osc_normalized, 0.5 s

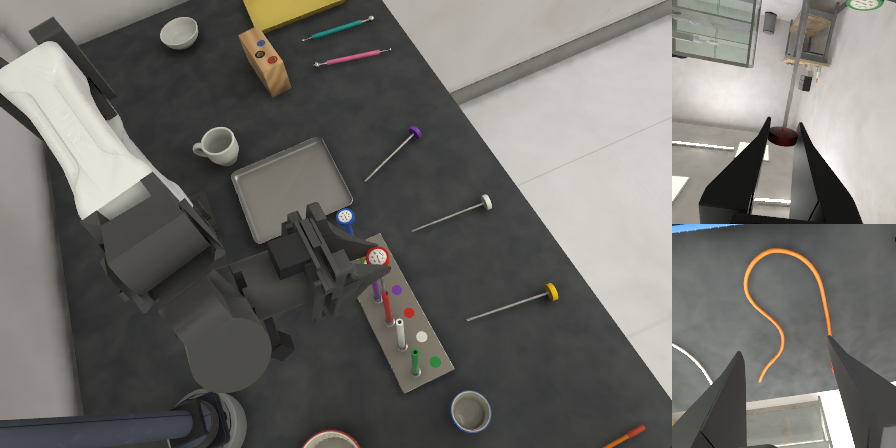R 397 -294 117, 0 2 -100, -3 100 2, 75. L 291 34 251, 96 6 -26, -5 100 2, 24. Camera 243 -157 723, 5 47 -88, 91 -38 -14

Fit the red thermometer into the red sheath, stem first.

[0.000, 0.000, 0.000, 0.000, 0.000, 0.000, -1.00, -0.013, -0.001, -0.176, 0.006, -0.001, -0.001, 0.39]
